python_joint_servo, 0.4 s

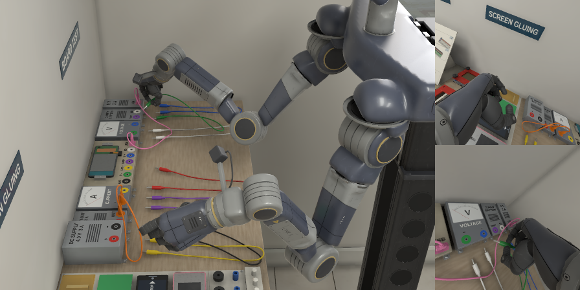R joints -6 47 37 76 -45 -77 15, 577 -433 104, -5 -9 -99, 61 -79 5, 0, tips 17 35 106, 19 56 108, 7 45 63, -10 42 56, -22 42 51. L joints 26 26 8 117 34 -90 40, 514 295 243, 50 -63 -59, -78 -62 0, 14, tips 17 -27 106, 17 -68 108, 6 -44 74, -10 -40 66, -21 -39 60. Torso joints 614. Base. Camera 430 1170 999, -3 -83 -55, -100 3 1
right.servo_j([-0.107, 0.828, 0.653, 1.332, -0.793, -1.349, 0.261])
right.gripper.move(0.000)
right.move_thumb(0.017, 0.035, 0.106)
right.move_index(0.019, 0.056, 0.108)
right.move_middle(0.007, 0.045, 0.063)
right.move_ring(-0.010, 0.042, 0.056)
right.move_little(-0.022, 0.042, 0.051)
left.servo_j([0.461, 0.450, 0.139, 2.039, 0.598, -1.574, 0.694])
left.gripper.move(0.014)
left.move_thumb(0.017, -0.027, 0.106)
left.move_index(0.017, -0.068, 0.108)
left.move_middle(0.006, -0.044, 0.074)
left.move_ring(-0.010, -0.040, 0.066)
left.move_little(-0.021, -0.039, 0.060)
torso.move(0.614)
base.move(0.000, 0.000, 0.000)

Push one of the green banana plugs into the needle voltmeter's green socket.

right.servo_j([-0.130, 0.807, 0.507, 1.273, -0.859, -1.318, 0.030])
right.move_thumb(0.019, 0.041, 0.103)
right.move_index(0.020, 0.050, 0.104)
right.move_ring(-0.011, 0.042, 0.056)
right.move_little(-0.021, 0.041, 0.052)
left.move_thumb(0.016, -0.027, 0.107)
left.move_index(0.018, -0.068, 0.108)
